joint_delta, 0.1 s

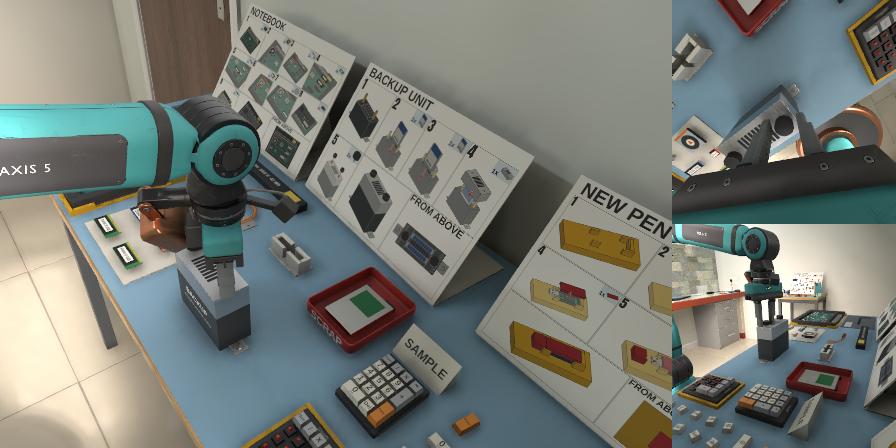R joints 22 -5 108 0 77 -155, 563 -201 131, 0 0 -100, -73 -68 0, 34. Camera 186 -557 651, 70 35 -63, 50 -86 8

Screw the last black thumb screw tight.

R500500499500501493466
